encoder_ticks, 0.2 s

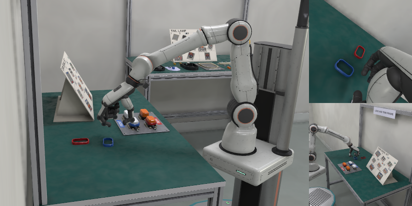R joints 42 4 114 0 35 -26, 497 -341 855, -7 3 -100, 85 -53 -8, 29, tips 24 31 154, 23 101 157, 9 62 105, -14 57 93, -31 56 84. Torso joints 341. Base. Camera 1451 838 1459, -67 -67 -31, -72 70 4
2523,2090,3343,2048,2449,1755,29,24,31,154,23,101,157,9,62,105,-14,57,93,-31,56,84,341,0,0,2048

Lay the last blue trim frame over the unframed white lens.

2458,2144,3295,1967,2438,1908,29,24,31,154,23,101,157,9,62,104,-14,57,94,-30,56,84,341,0,0,2048
